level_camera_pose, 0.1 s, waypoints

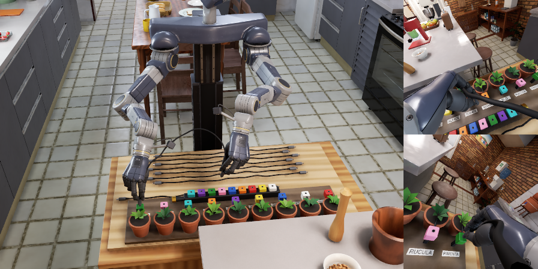R -229 983 1061, -3 97 -23, -22 -23 -95, 0, tips 17 40 124, 24 50 125, 6 56 126, -10 42 58, -22 41 52. L 64 907 1113, -39 92 1, -12 -7 99, 0, tips 15 -38 125, 23 -47 124, 6 -54 127, -10 -42 58, -22 -41 53. Base. Camera 1125, -1 56 83, 100 2 0
R443746515497597477478477405000t500500500i500500500m500500500r500500500l500500500 L516727528461592501488493599000t500500500i500500500m500500500r500500500l500500500 B500500500

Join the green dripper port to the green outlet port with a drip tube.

R442747515498597478478478405000t499507498i499497499m500495498 L516727528462592502488493599000t501490497i499502499m500507497
